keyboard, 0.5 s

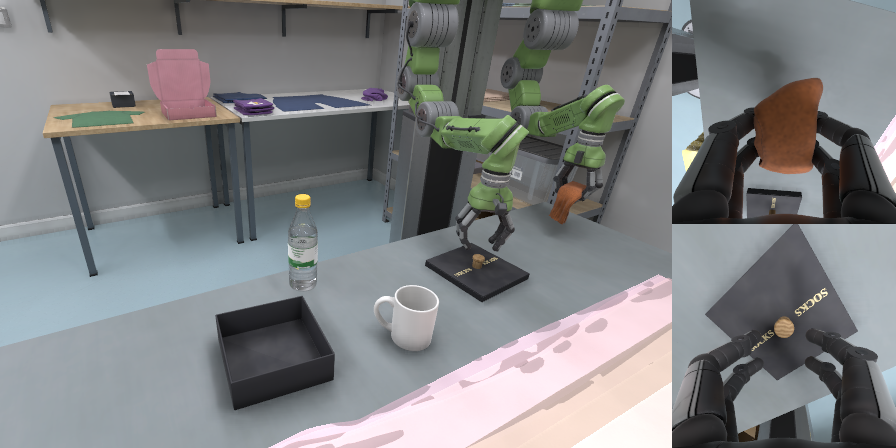R 363 459 845, 0 100 1, -100 0 5, 49, tips 19 -32 147, 18 32 147, -18 33 147, -18 -33 147. L 685 417 1055, 0 100 0, 63 0 -78, 21, tips 18 22 146, 18 -15 146, -18 -16 147, -18 15 147. Base. Camera 538, 2 45 89, 100 -3 0

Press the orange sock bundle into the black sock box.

R> f12 s1 ring 0 1 0 L> x1
